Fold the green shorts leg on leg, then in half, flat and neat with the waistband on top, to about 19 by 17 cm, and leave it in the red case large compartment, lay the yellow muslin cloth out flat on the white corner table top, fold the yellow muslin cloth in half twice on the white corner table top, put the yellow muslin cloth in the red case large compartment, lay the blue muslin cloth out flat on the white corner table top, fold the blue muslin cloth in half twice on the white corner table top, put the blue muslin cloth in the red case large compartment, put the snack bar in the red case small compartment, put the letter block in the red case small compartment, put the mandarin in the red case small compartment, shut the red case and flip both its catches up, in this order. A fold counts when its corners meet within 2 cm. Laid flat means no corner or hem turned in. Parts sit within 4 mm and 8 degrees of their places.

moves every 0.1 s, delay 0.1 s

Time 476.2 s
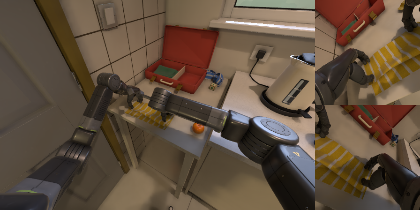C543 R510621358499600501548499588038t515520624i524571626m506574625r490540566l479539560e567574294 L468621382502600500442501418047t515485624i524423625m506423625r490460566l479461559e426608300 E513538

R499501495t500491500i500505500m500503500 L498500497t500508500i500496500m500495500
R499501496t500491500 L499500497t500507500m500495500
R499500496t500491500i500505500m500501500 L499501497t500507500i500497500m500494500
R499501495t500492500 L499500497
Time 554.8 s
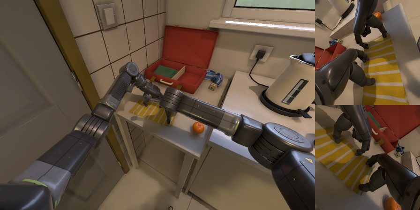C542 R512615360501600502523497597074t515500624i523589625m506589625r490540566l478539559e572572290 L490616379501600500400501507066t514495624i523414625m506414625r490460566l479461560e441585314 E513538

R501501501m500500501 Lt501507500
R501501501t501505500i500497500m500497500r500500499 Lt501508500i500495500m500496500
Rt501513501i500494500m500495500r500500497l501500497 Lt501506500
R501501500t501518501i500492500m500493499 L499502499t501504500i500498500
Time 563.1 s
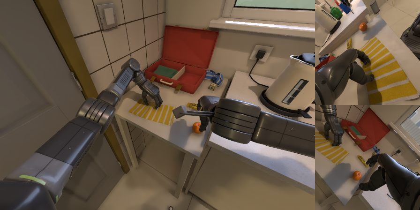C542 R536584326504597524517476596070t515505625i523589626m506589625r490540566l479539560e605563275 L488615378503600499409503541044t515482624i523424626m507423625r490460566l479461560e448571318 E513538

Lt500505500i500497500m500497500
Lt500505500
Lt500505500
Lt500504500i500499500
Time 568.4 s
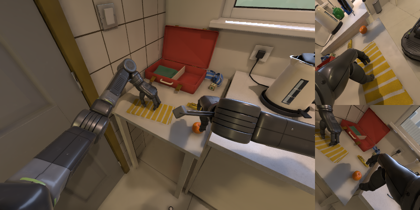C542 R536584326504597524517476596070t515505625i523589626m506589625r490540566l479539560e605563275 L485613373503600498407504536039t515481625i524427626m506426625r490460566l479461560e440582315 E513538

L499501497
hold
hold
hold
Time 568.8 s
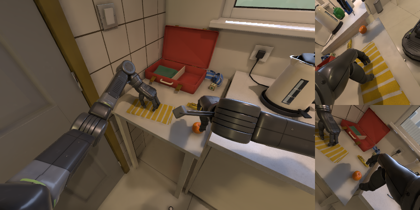C542 R536584326504597523517476596070t515505625i523589626m506589625r490540566l479539560e605563275 L485614372504600499407505536038t515480625i524427626m506427625r490460566l479461560e439583314 E513538

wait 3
L500500499
L501501499500500501500
L501503499
L502503499
L501503498
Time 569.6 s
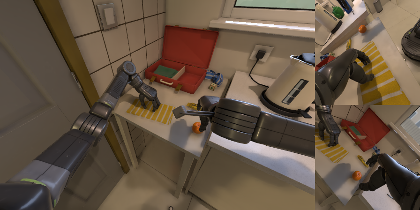C542 R536584326504597524517476596070t515505625i523589626m506589625r490540566l479539560e605563275 L486615372503600499407504536038t515480625i524427626m506427625r490460566l479461560e440584314 E513538

L501503498500500501500
L500499499500500500500
Lt500499499
hold
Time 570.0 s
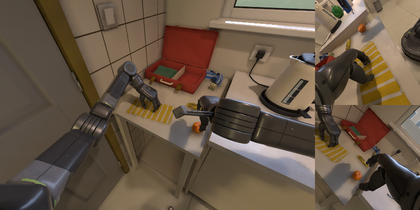C542 R536584326504597524517476596070t515505625i523589626m506589625r490540566l479539560e605563276 L486615372503600499407503536038t515480625i524427626m506427625r490460566l479461560e440584314 E513538

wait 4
L500500499
L500502499
L500503498t500500501
L500504498
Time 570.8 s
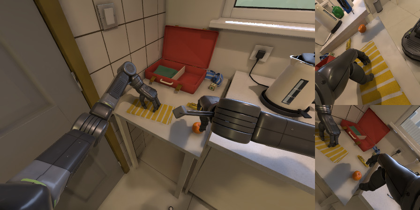C542 R536584326504597524517476596070t515505625i523589626m506589625r490540566l479539560e605563275 L486616372503600499407504536037t515479624i524427626m506427625r490460566l479461560e440584314 E513538

hold
Li500502500
Lt501495499i500504499m500503499l500500499
L500504499t501490498i499506499m500505499r500500497l501500498
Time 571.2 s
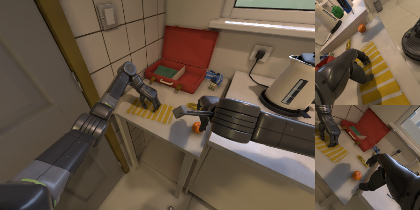C542 R536584326504597524517476596070t515505625i523589626m506589625r490540566l479539560e605563276 L486616372503600499407503536036t515479624i524428626m506427625r490460566l479461560e440584314 E513538

L500503499t501484496i499508498m500507498l501500497
Lt501484496i499507498m500506498r500500497
Lt501488498i500506499m500505499r500500497l501500497
L500501498t501495500r500500497
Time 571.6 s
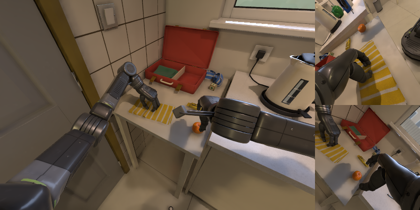C542 R536584326504597523517476596070t515505625i523589626m506589625r490540566l479539560e605563275 L486616372503600499407503536013t516464621i523436624m506435623r490460563l479461556e440584314 E513538

L499502498t500500501r500500497l500499498
Lt500503501i500502500m500501501r500500497l500500498
L499503499t499504502i500501501l500499498
Lt499505502i500500501m500500501r500499499
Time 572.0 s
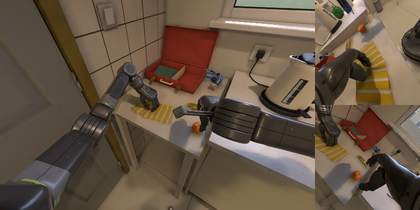C542 R536584326504597524517476596070t515505625i523589626m506589625r490540566l479539560e605563276 L486616372504600499407504536010t516463622i523438624m506437624r491460559l479461553e440584314 E513538

Lr499498500l500499500
Lm500499501
Lt500506502i501498501m500498501r500500502l500500502
Lt499508502i501496501m500497501r500501504l500500503
Lt499509502i501494501m500496501l500501503
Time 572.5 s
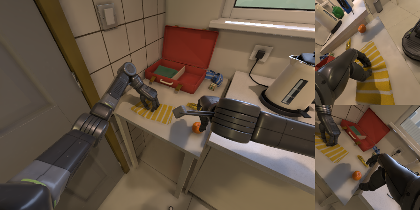C542 R536584326504597524517476596070t515505625i523589626m506589625r490540566l479539560e605563276 L486616372504600499407504536012t516464623i523438625m506436625r490459560l479460554e440584314 E513538

Lt499510502m500496501
Lt499511502i500494501r500500502l500500502
Lt499512502r500500502l500500502
Lt499512502i500496500m500498500r500500502
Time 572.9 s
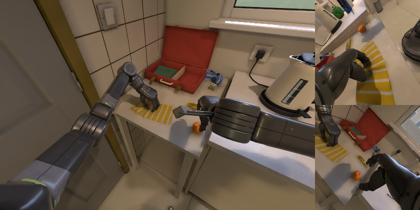C542 R536584326504597524517476596070t515505625i523589626m506589625r490540566l479539560e605563276 L486616372504600499407504536019t515468623i524434625m506433625r490460563l478460557e440584314 E513538

Li500499500m500499500r500500502l501500502
L498504499m500501500r500500502
Lt500501501i500502500r500500501
Lt501493499i500505499m500505499r500500498l500500498
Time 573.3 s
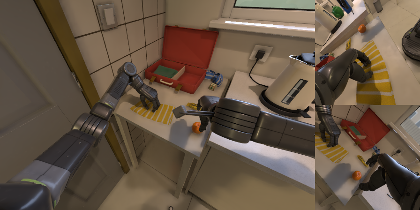C542 R536584326504597524517476596070t515505625i523589626m506589625r490540566l479539560e605563276 L486616372504600499407504536022t515470623i523432625m506433625r490460566l479460559e440584314 E513538

Lt501487496i499507498m500507497r500500497
L499503499t501489497r500500497l501500497
Li500504499r500500497
L500502499i500503500r500500497l501499498
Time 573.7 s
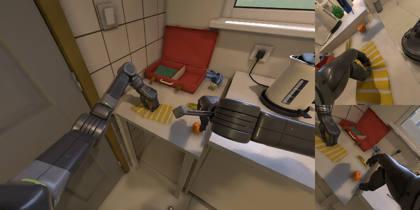C542 R536584326504597523517476596070t515505625i523589626m506589625r490540566l479539560e605563276 L486616372504600499407504536005t516459621i523437624m506439623r490460563l479460557e440584314 E513538

Lm500501500r500500497l500500498
L499503499t500500501m500501501r500500497l500500498
Li500502500m500502501l500500498
Lt500499500i500503500r500499497l500499498
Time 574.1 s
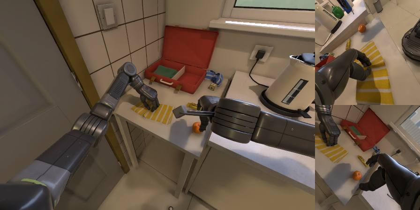C542 R536584326504597524517476596070t515505625i523589626m506589625r490540566l479539560e605563276 L486616372504600499407504536004t516459621i523439624m506440623r490460559l479460554e440584314 E513538

L499504499t500496499i500504499m500503499l500499498
Lm500503499
Lt500495499i499505499m500503499r500499499l500499499
Lt500493498i499506499m500504499
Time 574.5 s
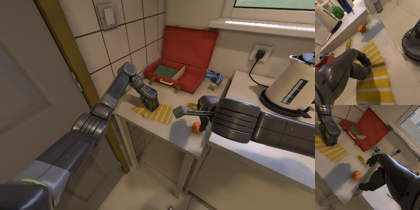C542 R536584326504597524517476596070t515505625i523589626m506589625r490540566l479539560e605563276 L486616372504600499407504536001t516457622i523440624m506442624r490458556l478458551e440584314 E513538

L498503499r499498499
Lt501492497i499506498m499505498
Li499507498
hold
hold
L499504499
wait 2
L499499499
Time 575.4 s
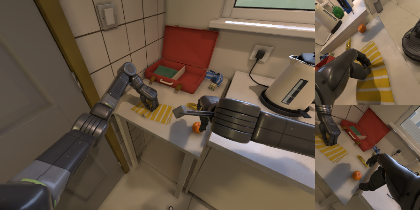C542 R536584326504597524517476596070t515505625i523589626m506589625r490540566l479539560e605563276 L486616372504600499407504536000t516457622i523442624m505443623r490457556l478458551e440584314 E513538

hold
L499495499t501492497m500504499
L500491498
L500487498
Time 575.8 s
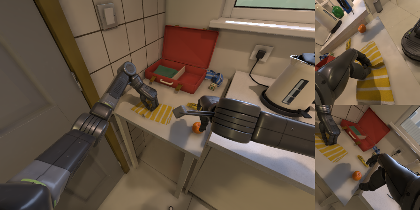C542 R536584326504597523517476596070t515505625i523589626m506589625r490540566l479539560e605563275 L486615372503600499407504536000t516457622i523443624m506444624r490457556l478458551e440584314 E513538

L500487499t501491497m500505498
L500487499
L500488499
L500488499i499506499
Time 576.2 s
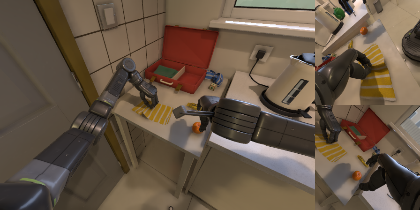C542 R536584326504597524517476596070t515505625i523589626m506589625r490540566l479539560e605563275 L486610372503600499407504536000t516456622i523443624m506444624r490457556l478458551e440582315 E513538

L500488499
L501490499t501491496m500505498
L501492499t501490496i499506498
Lm500506498
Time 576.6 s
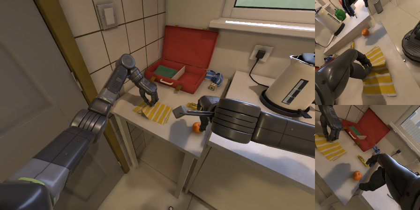C542 R536584326504597524517476596070t515505625i523589626m506589625r490540566l479539560e605563275 L486606372503600499407504536000t516457622i523443625m506444624r490457556l478458551e440580315 E513538

hold
Li499507497
hold
Lt501489496
